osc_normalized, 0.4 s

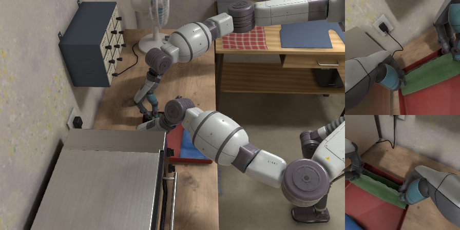R 906 93 863, -36 25 -90, 93 10 -34, 0, tips 21 52 153, 33 64 155, 6 62 153. L 896 272 873, 4 6 -100, -99 -12 -5, 0, tips 20 -49 153, 30 -64 155, 6 -60 154. Base. Camera 700 984 1855, 9 -67 -74, -100 -9 -4

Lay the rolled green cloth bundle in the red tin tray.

[0.043, -0.001, 0.004, 0.000, 0.000, 0.000, 1.00, -0.005, -0.054, 0.027, 0.003, 0.035, 0.020, 0.003, 0.016, 0.016, 0.043, -0.002, 0.001, 0.000, 0.000, 0.000, 1.00, 0.000, 0.000, 0.000, 0.000, 0.000, 0.000, 0.000, 0.000, 0.000, 0.000, 0.000, 0.000]
